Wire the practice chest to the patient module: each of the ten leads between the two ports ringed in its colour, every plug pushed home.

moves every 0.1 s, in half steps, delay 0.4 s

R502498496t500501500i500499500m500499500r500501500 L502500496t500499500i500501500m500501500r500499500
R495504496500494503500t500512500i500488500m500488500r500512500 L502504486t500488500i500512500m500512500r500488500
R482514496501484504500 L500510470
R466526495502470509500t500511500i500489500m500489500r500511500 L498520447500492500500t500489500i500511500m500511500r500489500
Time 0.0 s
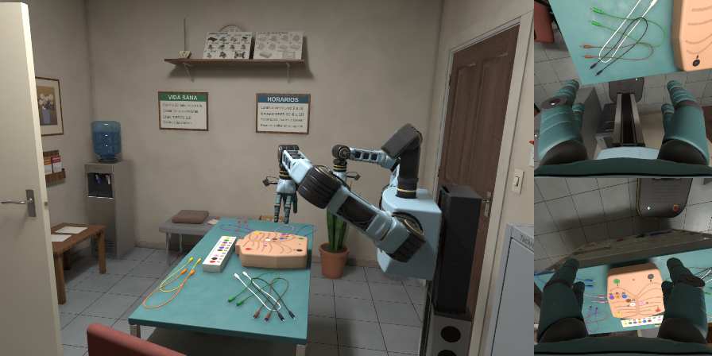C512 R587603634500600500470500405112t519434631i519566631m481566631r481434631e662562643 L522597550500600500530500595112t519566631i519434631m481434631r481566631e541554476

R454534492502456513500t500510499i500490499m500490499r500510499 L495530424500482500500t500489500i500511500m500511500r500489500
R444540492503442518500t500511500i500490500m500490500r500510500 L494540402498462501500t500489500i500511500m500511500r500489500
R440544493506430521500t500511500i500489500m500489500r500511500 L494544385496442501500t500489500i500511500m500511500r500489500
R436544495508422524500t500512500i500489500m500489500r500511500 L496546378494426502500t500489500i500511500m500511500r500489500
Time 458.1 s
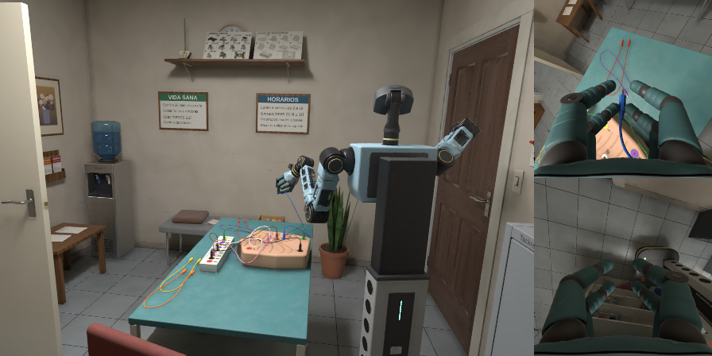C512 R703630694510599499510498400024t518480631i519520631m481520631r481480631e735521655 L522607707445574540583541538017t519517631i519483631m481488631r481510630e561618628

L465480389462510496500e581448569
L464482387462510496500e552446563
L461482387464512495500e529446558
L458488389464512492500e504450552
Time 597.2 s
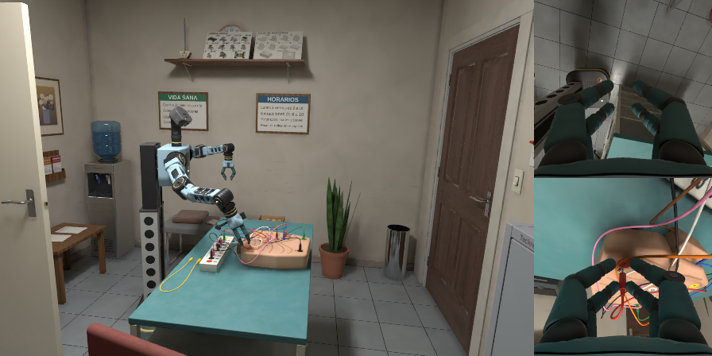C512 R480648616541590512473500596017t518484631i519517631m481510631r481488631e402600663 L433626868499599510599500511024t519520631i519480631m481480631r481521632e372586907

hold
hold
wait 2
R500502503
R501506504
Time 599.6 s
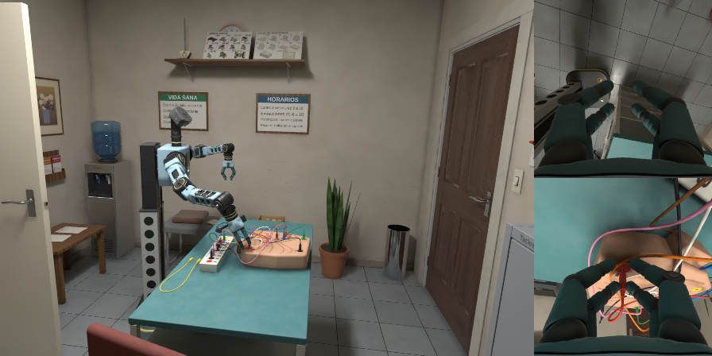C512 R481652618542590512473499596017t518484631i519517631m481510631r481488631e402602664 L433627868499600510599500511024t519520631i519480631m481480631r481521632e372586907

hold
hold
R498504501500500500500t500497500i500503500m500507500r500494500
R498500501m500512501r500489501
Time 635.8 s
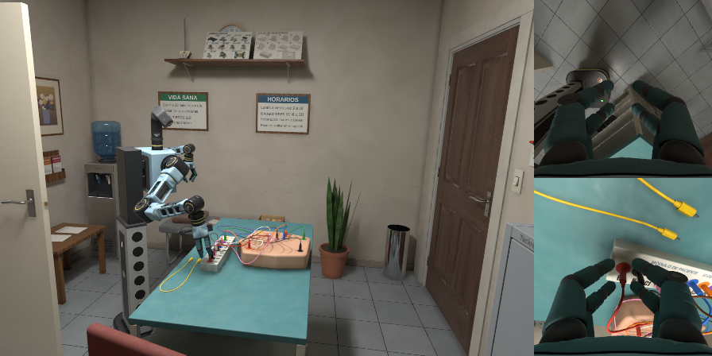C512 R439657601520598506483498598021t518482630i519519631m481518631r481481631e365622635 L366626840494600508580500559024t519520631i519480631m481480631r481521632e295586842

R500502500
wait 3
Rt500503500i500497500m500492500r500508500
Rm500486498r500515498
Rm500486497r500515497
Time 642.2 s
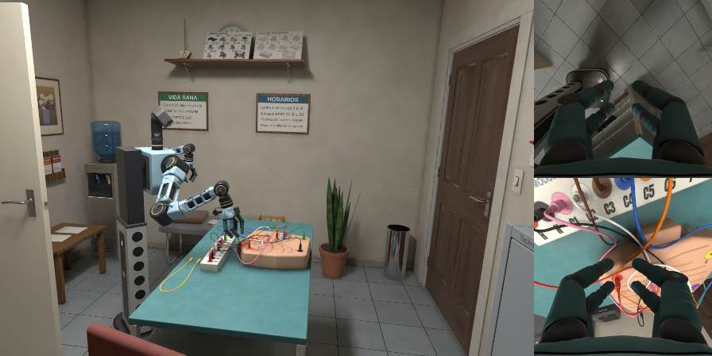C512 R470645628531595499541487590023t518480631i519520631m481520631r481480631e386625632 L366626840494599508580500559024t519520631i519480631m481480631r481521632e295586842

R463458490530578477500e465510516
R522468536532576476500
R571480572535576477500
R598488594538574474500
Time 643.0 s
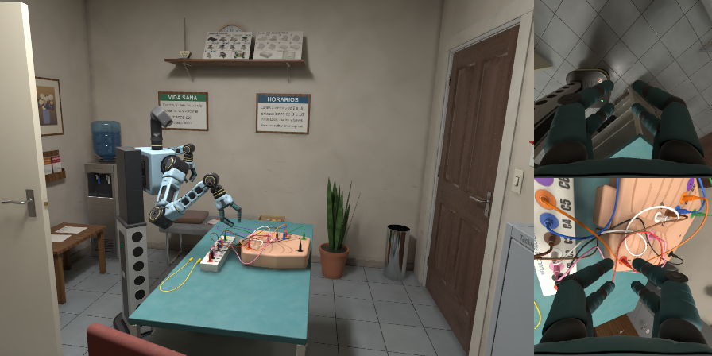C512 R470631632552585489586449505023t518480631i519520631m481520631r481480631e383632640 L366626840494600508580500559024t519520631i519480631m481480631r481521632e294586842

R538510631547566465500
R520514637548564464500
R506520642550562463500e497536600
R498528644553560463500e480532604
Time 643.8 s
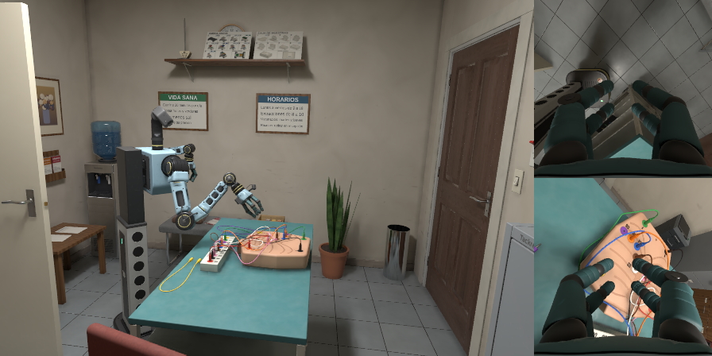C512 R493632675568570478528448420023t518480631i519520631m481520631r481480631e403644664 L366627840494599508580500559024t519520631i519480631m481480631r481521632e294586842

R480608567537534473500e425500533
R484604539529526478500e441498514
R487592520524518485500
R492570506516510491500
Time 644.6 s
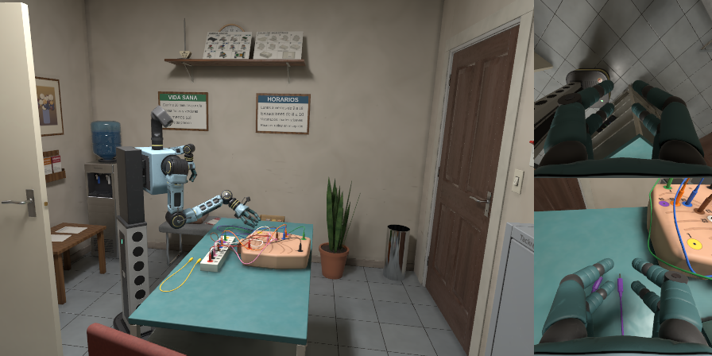C512 R489660709578556471468496405023t518480631i519520631m481520631r481480631e383648686 L366627840494600508580500559024t519520631i519480631m481480631r481521632e294585842

hold
hold
hold
hold
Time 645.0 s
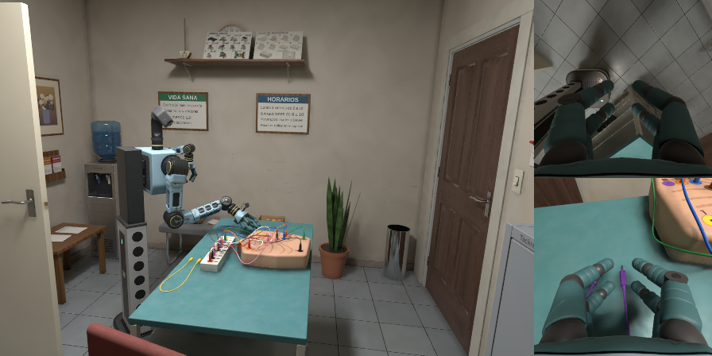C512 R489667710579555472467500406023t518480631i519520631m481520631r481480631e381648686 L366627840494600508580500559024t519520631i519480631m481480631r481521632e294585842

R499498496
hold
hold
R499500496
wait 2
R500490497498496494500
R502484496496492488500
R505496496496488481500
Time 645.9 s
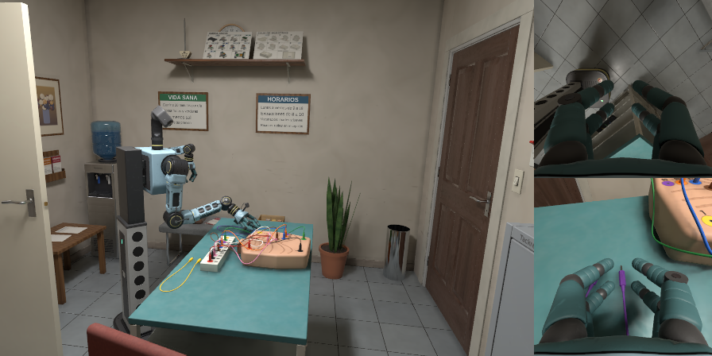C512 R489667709579555472467500406023t518480631i519520631m481520631r481480631e381648686 L366627840494600508580500559024t519520631i519480631m481480631r481521632e294585842

R506516495494488479500
R506532495495490484500
R508534497497492490500
R505528496499496496500
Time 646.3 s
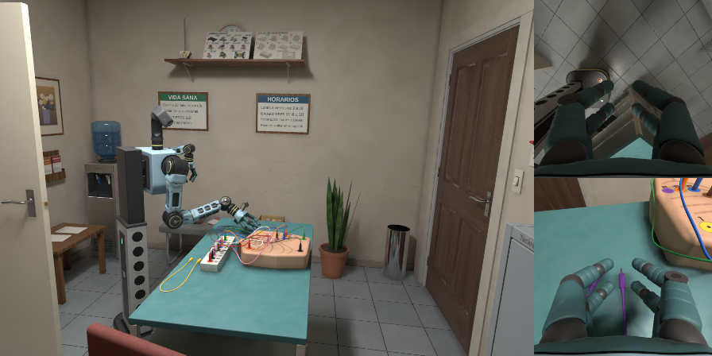C512 R489665709582551473469500405023t518480631i519520631m481520631r481480631e380648684 L366627840494600508580500559024t519520631i519480631m481480631r481521632e294585842

R503520498
R500512497
hold
hold
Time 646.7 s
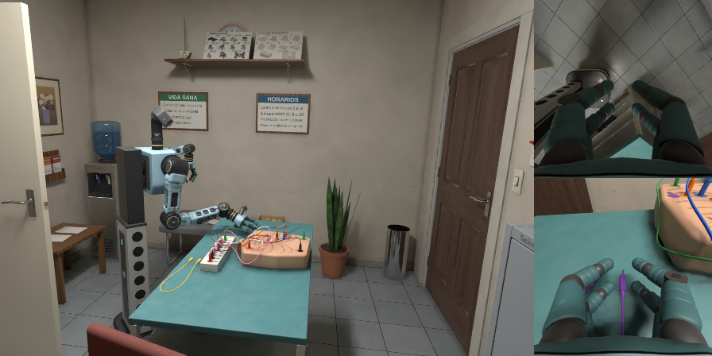C512 R491670709587543477475500403023t518480631i519520631m481520631r481480631e379647680 L366627840494600508580500559024t519520631i519480631m481480631r481521632e294585842

hold
R500502497t500506500i500495500m500494500r500506500
R500500497
Rt500506500i500495500
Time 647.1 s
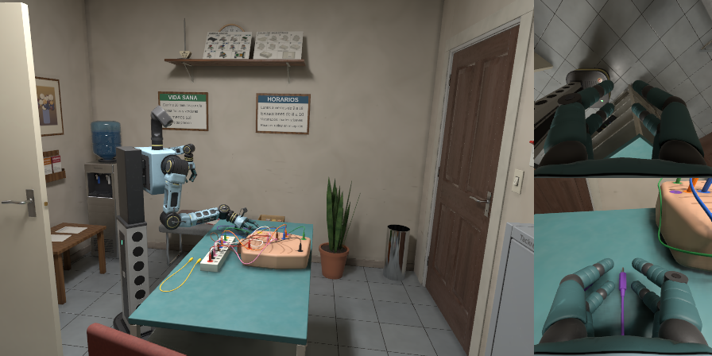C512 R491671709588542477475500403023t518480631i519520631m481520631r481480631e379647680 L366627840494600508580500559024t519520631i519480631m481480631r481521632e294585842

Rt500506500i500495500m500494500r500506500
Rt500506500i500495500m500494500r500506500
Rt500506500i500495500m500494500r500506500
Rt500506500i500495500m500496500
Rt500505500i500495500m500499499r500501499
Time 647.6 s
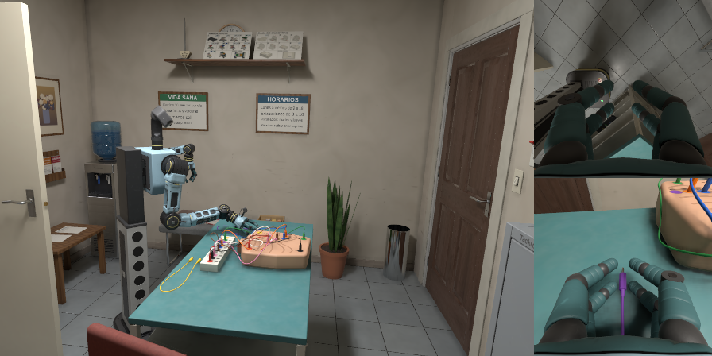C512 R491671709588542477475500403012t518486631i519515631m481515631r481484632e379647680 L366627840494600508580500559024t519520631i519480631m481480631r481521632e294586842

Ri500495500
Rt500491500i500508500m500491496r500509497
Rt500489500m500483492r500518492
Rt500490499m500481491r500519491
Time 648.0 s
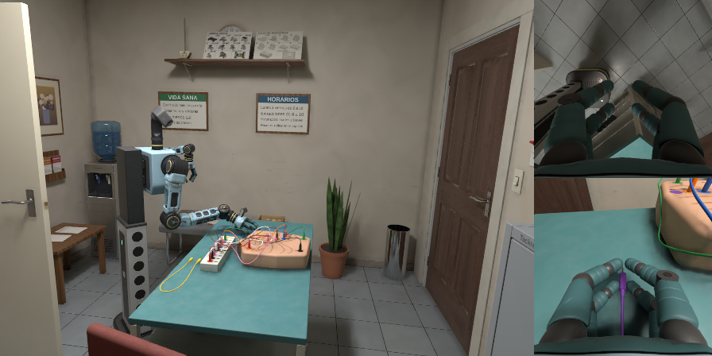C512 R491671709588542478475500403000t518494631i519510631m481512632r481487633e379647680 L366627840494600508580500559024t519520631i519480631m481480631r481521632e294586842

hold
hold
hold
Rr499517492
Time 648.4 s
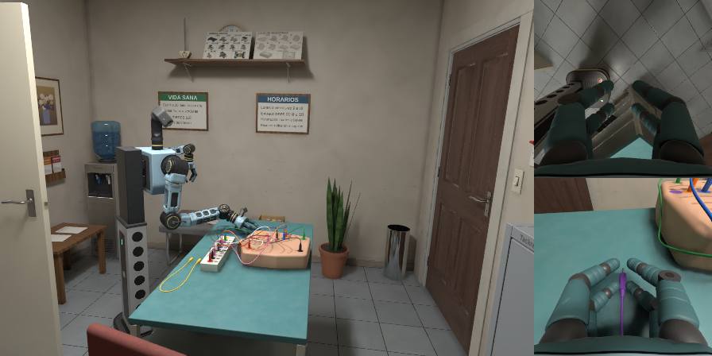C512 R491671709588542477475500403012t518487632i519514631m481510631r481488632e379647680 L366627840494600508580500559024t519520631i519480631m481480631r481521632e294586842

Rr499517492
Rr499517492
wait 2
R500484500e506502495
R505466504497498502500
R523448518484494509500
R545446534470488520500
R571452555454482529500
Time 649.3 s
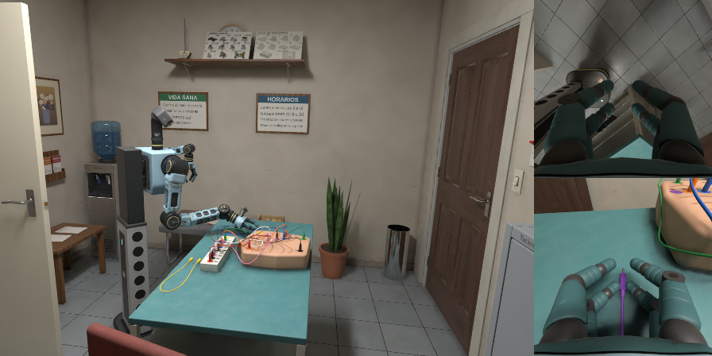C512 R491671709588542477475500403017t518484631i519517631m481510631r481488631e379647680 L366627840494600508580500559024t519520631i519480631m481480631r481521632e294585842

R586462568445476536500
R588458561441470541500e637476560
R577448540442466543500
R548438501443464545500
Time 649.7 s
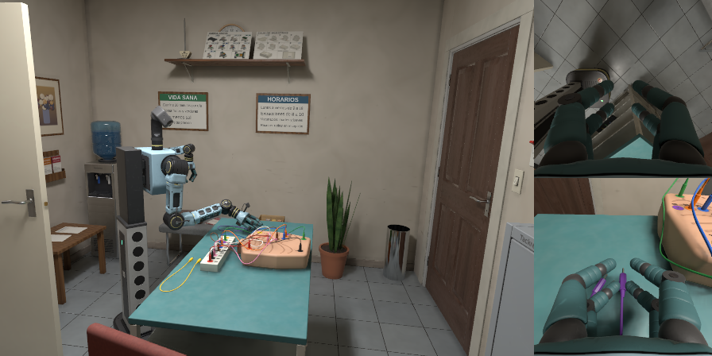C512 R493665711587544477477494403017t518484631i519517631m481510631r481488631e385648682 L366627840494600508580500559024t519520631i519480631m481480631r481521632e294586842

R518434471445462546500
R496436451446458548500
R489442441449456548500
R492448436451456549500
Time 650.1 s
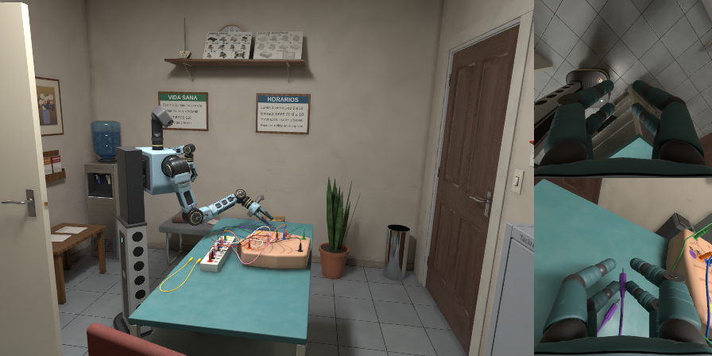C512 R510657722578556472501454411017t518484631i519517631m481510631r481488631e408645693 L366627840494600508580500559024t519520631i519480631m481480631r481521632e294586842

R498450434453454550500e560468460
R510452433454452549500
R519456431455450551500
R530460430458450551500
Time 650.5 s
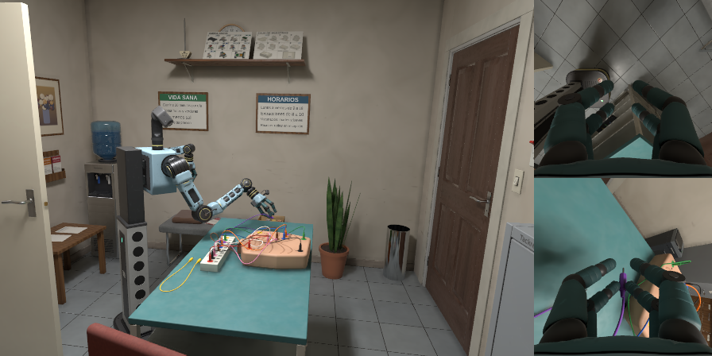C512 R511647717569566469532435431017t518484631i519517631m481510631r481488631e419641691 L366627840494600508580500559024t519520631i519480631m481480631r481521632e294585842

R539462429462448553500
R547466425467446552500
R549474421469444553500
R547488413473444550500
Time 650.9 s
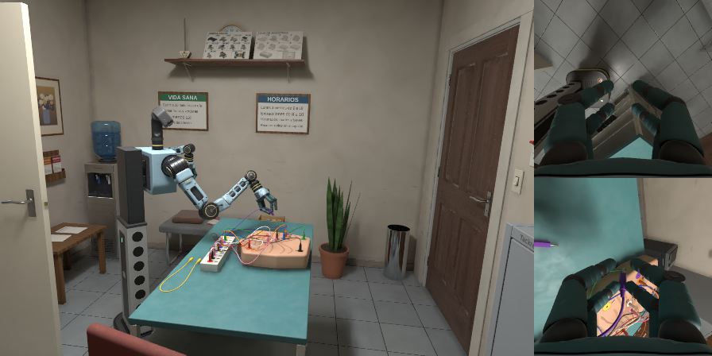C512 R512638705555577466571436471017t518484631i519517631m481510631r481488631e429635683 L366627840494600508580500559024t519520631i519480631m481480631r481521632e294585842

R545506407476444548500
R537530413481448544500
R528550424484454539500
R516564448489466528500
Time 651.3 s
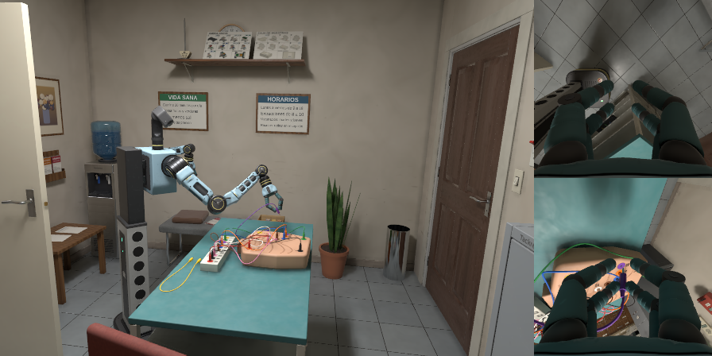C512 R520633692540584464592461510017t518484631i519517631m481510631r481488631e441624677 L366627840494600508580500559024t519520631i519480631m481480631r481521632e294585842

R507564472493478518500
R500554490
R498540497
R497522500
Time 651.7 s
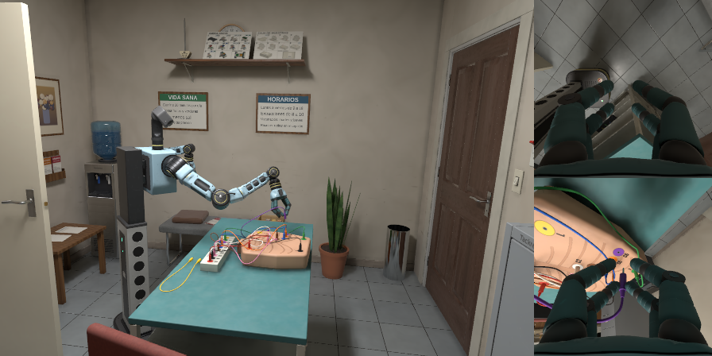C512 R527637676526589463590491543017t518484631i519517631m481510631r481488631e446616671 L366626840494600508580500559024t519520631i519480631m481480631r481521632e294585842

hold
R497502500
hold
hold
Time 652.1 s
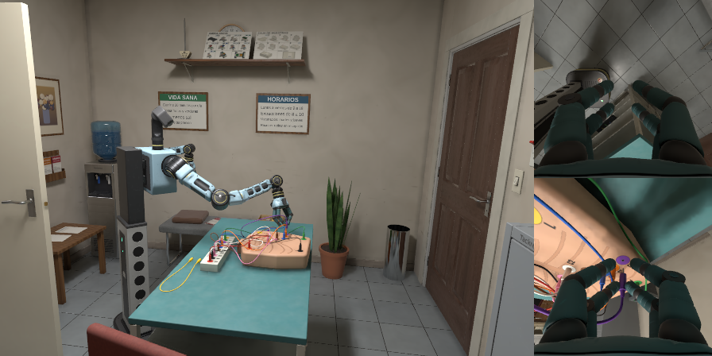C512 R528646673522590463586500551017t518484631i519517631m481510631r481488631e445616669 L366627840494600508580500559024t519520631i519480631m481480631r481521632e294585842

hold
hold
R497498500
R497498502
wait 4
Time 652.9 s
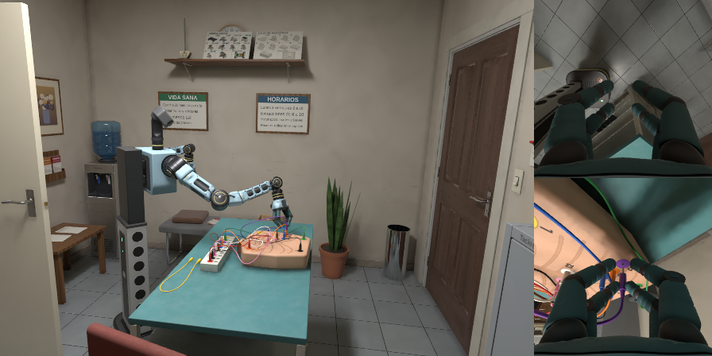C512 R528648673523590463586500551017t518484631i519517631m481510631r481488631e445617669 L366627840494600508580500559024t519520631i519480631m481480631r481521632e294585842

R499500498498500501500
R499504496498500504500
R501508494496500505500
R500510497
R499510498
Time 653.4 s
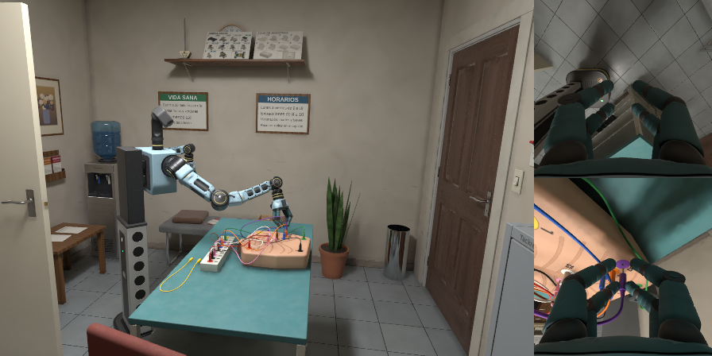C512 R528648673523590463586500551017t518484631i519517631m481510631r481488631e445617669 L366627840494600508580500559024t519520631i519480631m481480631r481521632e294585842

R499508498
R499506498
R497506500
R497506500
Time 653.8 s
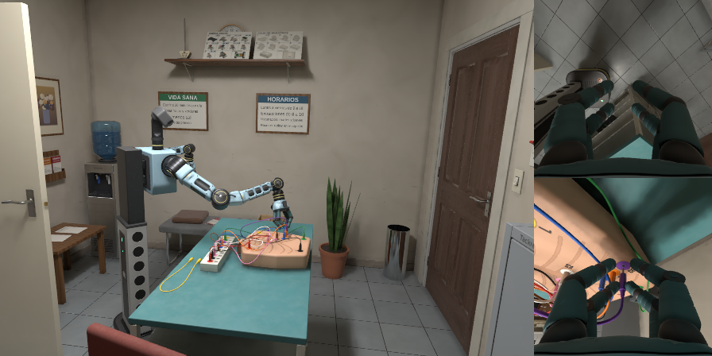C512 R528650673520590461586503551017t518484631i519517631m481510631r481488631e445616670 L366627840494600508580500559024t519520631i519480631m481480631r481521632e294585842

hold
hold
hold
R499504498
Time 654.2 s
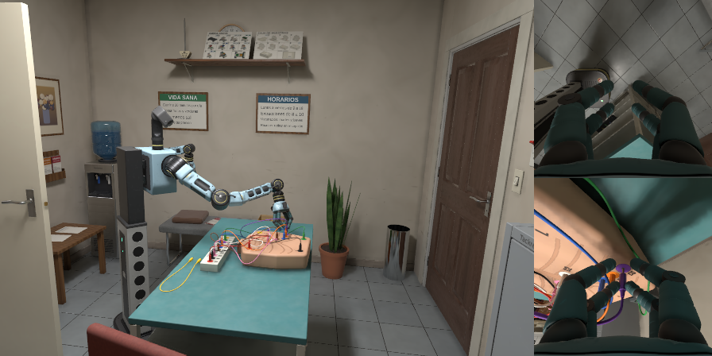C512 R528652673520590461586503551017t518484631i519517631m481510631r481488631e445616671 L366627840494600508580500559024t519520631i519480631m481480631r481521632e294585842

R499506498
R499508498
R499510498
R500512500
R502510499
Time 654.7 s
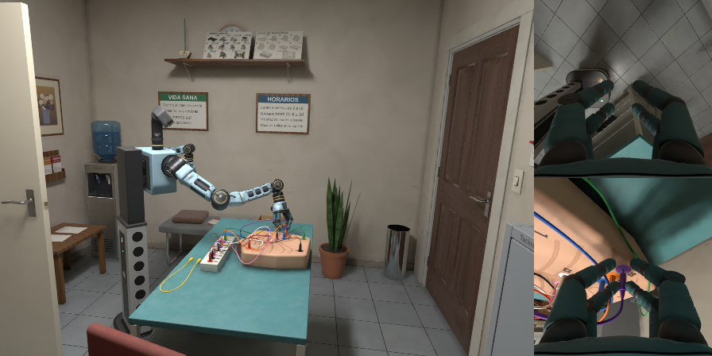C512 R528652673520590461586503551017t518484631i519517631m481510631r481488631e445617671 L366627840494600508580500559024t519520631i519480631m481480631r481521632e294585842

R499508498503500500500
hold
hold
R500506497
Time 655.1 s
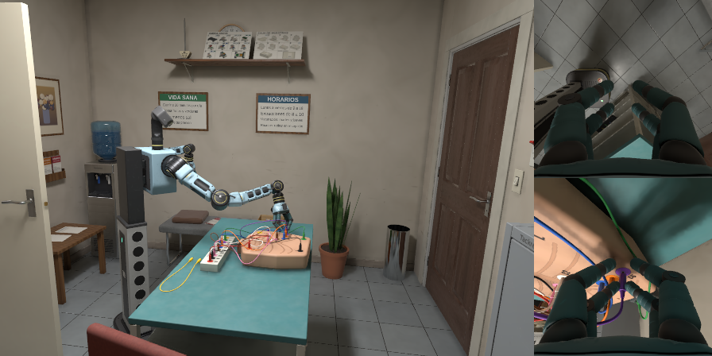C512 R528653673520590461586503551017t518484631i519517631m481510631r481488631e445617671 L366627840494600508580500559024t519520631i519480631m481480631r481521632e294585842

hold
Rt500497500i500503500m500502499r500497499
R499504498m500513500r500490500
R497500500m500514500r500489500
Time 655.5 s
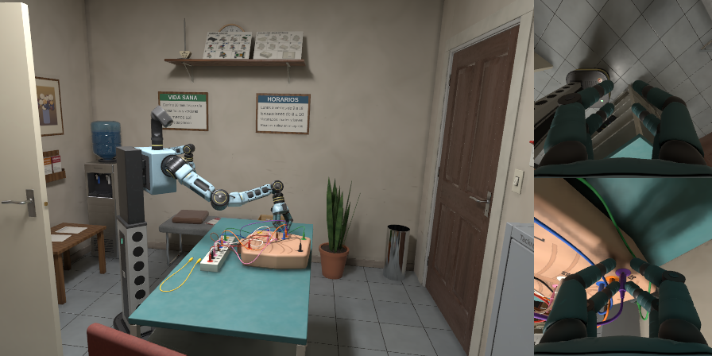C512 R528654673521590462586502551017t518484631i519517631m481510631r481488631e445617671 L366627840494600508580500559024t519520631i519480631m481480631r481521632e294585842

R497496500500500500500r500490500
R497494500500500500500t500498501m500503501r500497500
R498488497505500504500t500498501m500499501
R498484497512500506500t500499500m500497500r500502500
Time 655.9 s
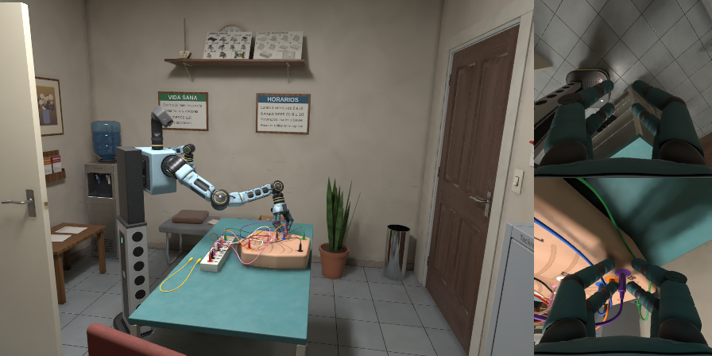C512 R528654673520590462586502551020t518482631i519519631m481512630r481486631e445617671 L366627840494600508580500559024t519520631i519480631m481480631r481521632e294585842

R499482496516500508500
R499484496516500508500
R501484494514500509500r500501501
R501484494514500509500
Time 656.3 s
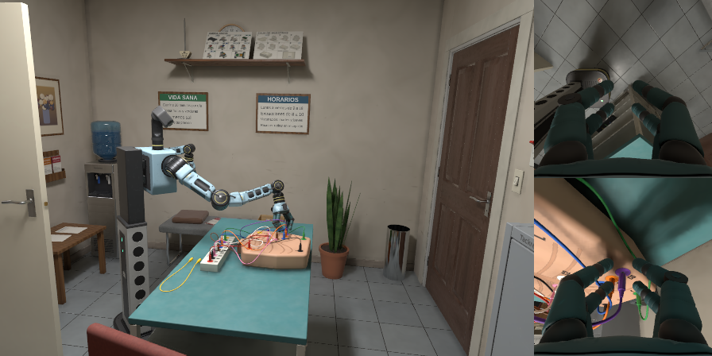C512 R528653673519591463586503551024t518480631i519520631m481522631r481479631e445617671 L366627840494600508580500559024t519520631i519480631m481480631r481521632e294585842

R499488496
hold
R497496500
Rr500500499
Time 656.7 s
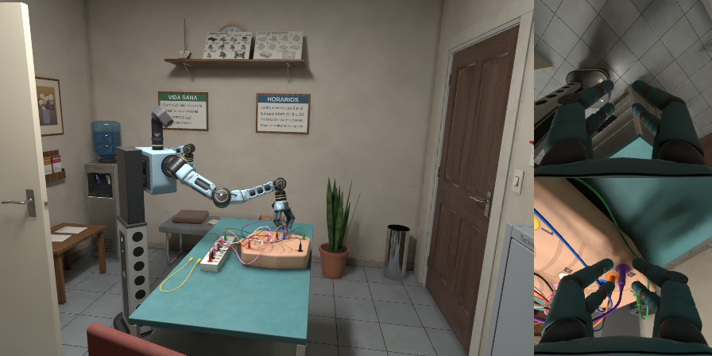C512 R528651672515595471586502551024t518480631i519520631m481520631r481480631e447614671 L366627840494600508580500559024t519520631i519480631m481480631r481521632e294585842

hold
Rt500503500i500497499m500492500r500508499
Ri500497500m500486498r500515497
Rm500486497
Rm500488497r500511497
Ri500499500m500491497r500509497
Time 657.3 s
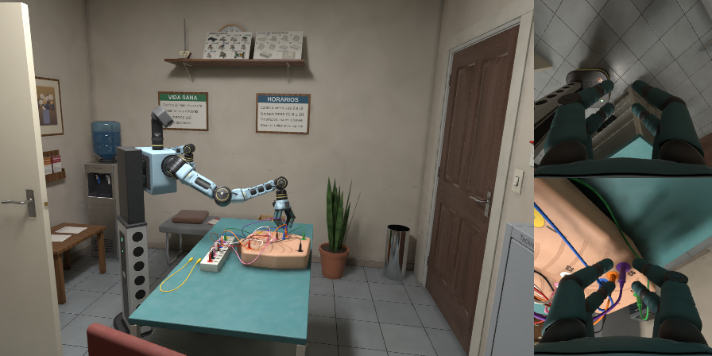C512 R528649672512596475586503552024t518480631i519520631m481520631r481481631e448612671 L366627840494600508580500559024t519520631i519480631m481480631r481521632e294585842

Rm500485495r500514495
Rm500484494r500516494
Rm500483492r500517492
Rm500481490r500519490
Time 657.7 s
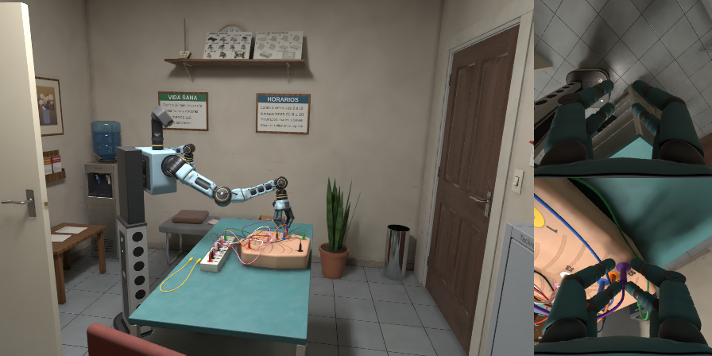C512 R528649672512596475586503552018t518483631i519517631m481510630r481491630e448612671 L366627840494600508580500559024t519520631i519480631m481480631r481521632e294585842

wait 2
R499506498
R499512498
R499518498
R500524497
R502528496
R503528498
R502524499m500493497r500507497
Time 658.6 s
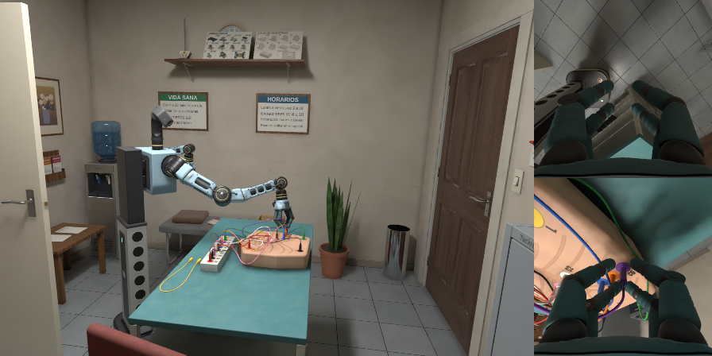C512 R528649672513596475586502552018t518483631i519517631m481509631r481492630e448612671 L366627840494600508580500559024t519520631i519480631m481480631r481521632e294585842

Rm500489495r500512494
Rm500485493r500517491
Rm500483492r500519490
Rm500483492
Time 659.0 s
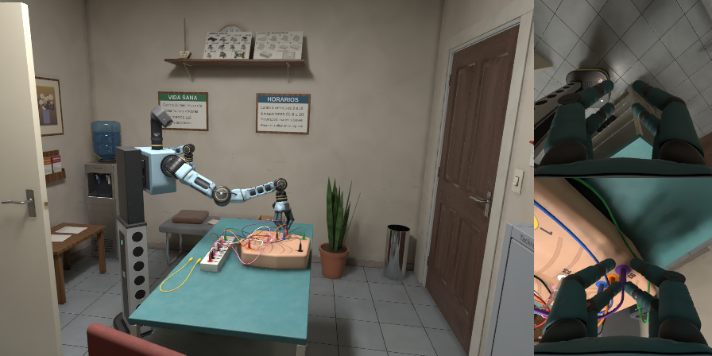C512 R529651672513596474586502551018t518483631i519517631m481508630r481491630e448612672 L366627840495600508580500559024t519520631i519480631m481480631r481521632e294585842

Rr500518491
hold
R500518497
R500520497
R499522496
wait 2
R499512498501500502500t500497500i500503500m500514502r500489502
R497502500m500516502r500486502
R497500500502500499500m500518502r500485502
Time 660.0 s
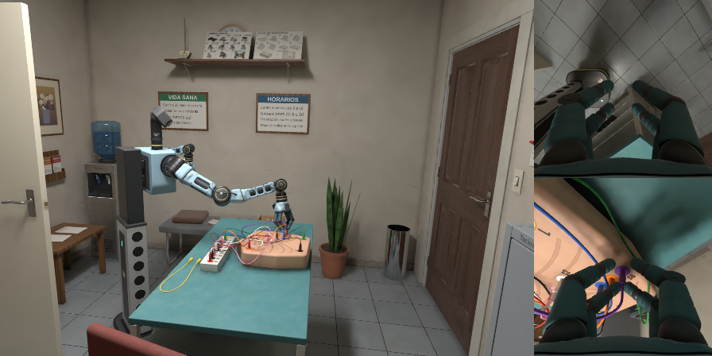C512 R529652672514596474586502551018t518483631i519517631m481507629r481491629e448613672 L366627840495600508580500559024t519520631i519480631m481480631r481521632e294586842

R496492498502500499500m500511502r500488502
R491476502m500502501r500496501
R487456510m500497500
R486430518506504498500r500501500
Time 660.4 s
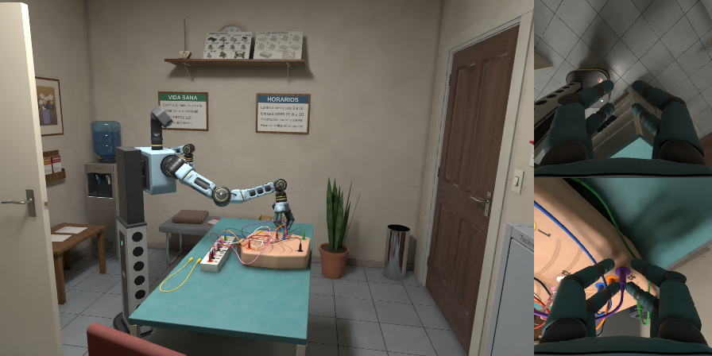C512 R528652672514596474586502551020t518482631i519518631m481510629r481489629e447613672 L366627840494600508580500559024t519520631i519480631m481480631r481521632e294586842

R483414528514510492500r500502500
R470420557532524483500r500503500
R453440585548536477500
R444462602559544476500
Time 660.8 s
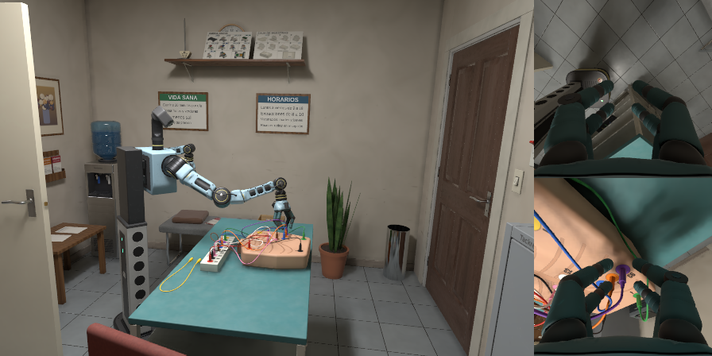C512 R528650672514596474586501552024t518480631i519520631m481523632r481476631e447614671 L366626840494599508580500559024t519520631i519480631m481480631r481521632e294585842

R442478603566548478500
R446490598571548482500
R448500591573548488500
R451514584575546494500
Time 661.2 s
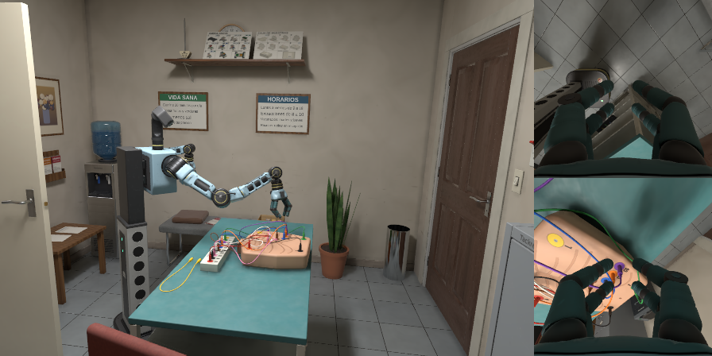C512 R525637680519597485589489543024t518480631i519520631m481521631r481478631e446616671 L366626840494599508580500559024t519520631i519480631m481480631r481521632e294585842

R451528579576542498500
R457550569578540501500
R463570557578536507500
R471588544574532509500
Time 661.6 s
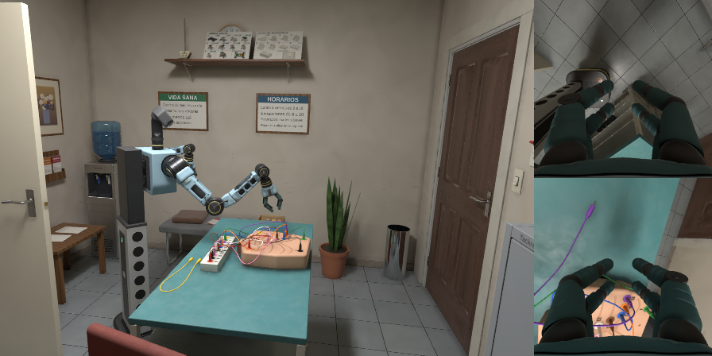C512 R516633699533593516594466507024t518480631i519520631m481520631r481480631e436629681 L366627840494600508580500559024t519520631i519480631m481480631r481521632e294585842

R478596534567526513500
R486594525556518511500
R494584519542512509500
R498566514525508506500
